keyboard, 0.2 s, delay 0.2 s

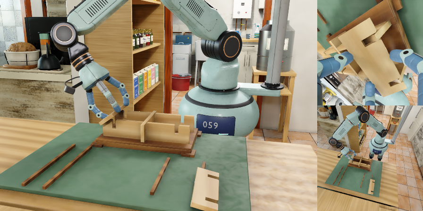R -125 254 861, 57 81 -13, -20 29 94, 64, tips 0 -38 146, 38 21 147, -34 19 146. Base. Camera 358, 0 27 96, 100 0 0

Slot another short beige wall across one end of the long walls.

> z10 thumb 0 -5 0 index 4 2 0 middle -4 2 0
